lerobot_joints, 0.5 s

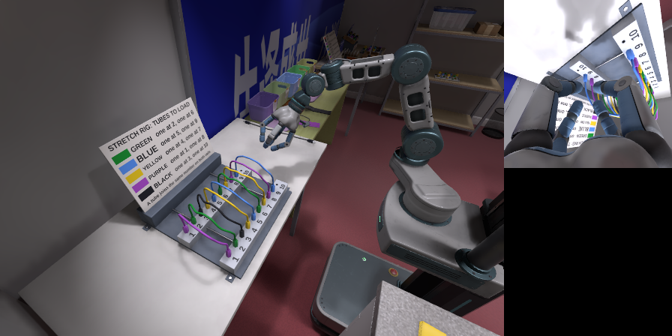R joints 60 -67 22 95 -27 33 -66, 633 47 995, 39 43 -82, -14 90 40, 34, tips 0 -26 158, 26 0 157, 0 27 158, -26 0 157. Torso joints 559. Base. Camera 326 731 1515, 37 -66 -66, -87 -49 1
{"j1.pos": 59.8, "j2.pos": -66.6, "j3.pos": 21.6, "j4.pos": 95.0, "j5.pos": -26.6, "j6.pos": 32.6, "j7.pos": -65.8, "grip.pos": 21, "thumb_x.pos": 0.0, "thumb_y.pos": -26.4, "thumb_z.pos": 157.6, "index_x.pos": 26.5, "index_y.pos": 0.0, "index_z.pos": 157.4, "middle_x.pos": 0.0, "middle_y.pos": 26.5, "middle_z.pos": 157.7, "ring_x.pos": -26.5, "ring_y.pos": 0.0, "ring_z.pos": 157.2, "t1.pos": 559.0, "forward.pos": 0.0, "left.pos": 0.0, "turn_left.pos": 0.0}

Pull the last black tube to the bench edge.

{"j1.pos": 65.6, "j2.pos": -67.6, "j3.pos": 14.9, "j4.pos": 100.0, "j5.pos": -32.8, "j6.pos": 33.5, "j7.pos": -67.0, "grip.pos": 21, "thumb_x.pos": 0.0, "thumb_y.pos": -26.5, "thumb_z.pos": 157.6, "index_x.pos": 25.9, "index_y.pos": 0.0, "index_z.pos": 157.8, "middle_x.pos": 0.0, "middle_y.pos": 26.4, "middle_z.pos": 157.7, "ring_x.pos": -26.4, "ring_y.pos": 0.0, "ring_z.pos": 157.2, "t1.pos": 558.9, "forward.pos": 0.1, "left.pos": 0.0, "turn_left.pos": 0.0}
